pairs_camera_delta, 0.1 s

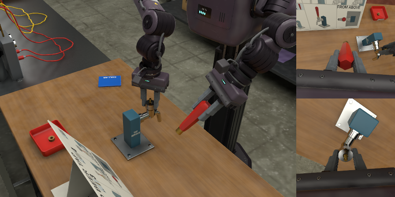R 7 16 1065, 0 79 61, -93 -22 29, 31. L 140 35 853, -61 66 43, -34 -71 61, 30. Base. Camera 812, 0 -79 -61

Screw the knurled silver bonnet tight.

R: position x=+0 y=+0 z=+1 rotation rx=+0.0 ry=+21.3 rz=+16.5 grip=-31 | L: position x=+0 y=+0 z=+0 grip=-30 | base forward=+0 left=+0 turn_left=+0.0
